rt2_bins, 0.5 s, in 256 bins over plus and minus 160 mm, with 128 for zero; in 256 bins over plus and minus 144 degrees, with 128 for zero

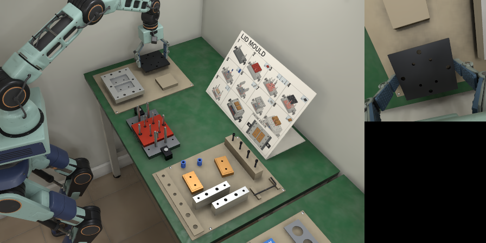R 580 346 29, -1 0 -100, -98 -18 1, 124. Base. Camera 267 -964 1059, 23 64 -73, 95 -32 1

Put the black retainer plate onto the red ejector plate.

0 127 124 183 128 128 128 53 128 128 128
